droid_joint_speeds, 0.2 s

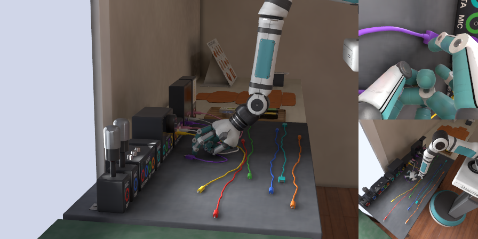R joints -28 67 105 31 -38 54, 625 210 7, 71 2 -70, 38 -85 36, 38, tips 0 22 116, 35 -12 147, 21 30 146, 19 -13 95, 24 8 73. Torso joints 813. Base. Camera 359 1984 519, 19 -96 -21, -98 -19 0

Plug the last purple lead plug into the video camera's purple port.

[-0.09, -0.19, 0.07, 0.39, 0.08, -0.10, 0.72, 0.000, 0.000, 0.000, 0.000, 0.000, 0.000, 0.000, 0.000, 0.000, 0.000, 0.000, 0.000, 0.000, 0.000, 0.000, -0.001, 0.000, 0.000, 0.00]
